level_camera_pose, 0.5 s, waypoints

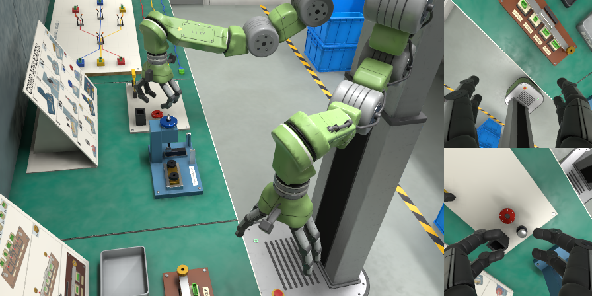R -145 801 1207, 1 100 -1, 88 -1 -47, 44, tips 19 -30 130, 18 30 130, -18 30 130, -18 -30 130. L 155 684 568, 0 100 0, -82 0 57, 126, tips 18 74 147, 18 -74 147, -18 -74 147, -18 74 147. Base. Camera 1681, 4 62 78, 100 -7 0
R464700552501600499588499453044t500500500i500500500m500500500r500500500 L539671392500600500418500557126t500500500i500500500m500500500r500500500 B500500500

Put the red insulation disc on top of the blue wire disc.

R462710561500600500595500469044
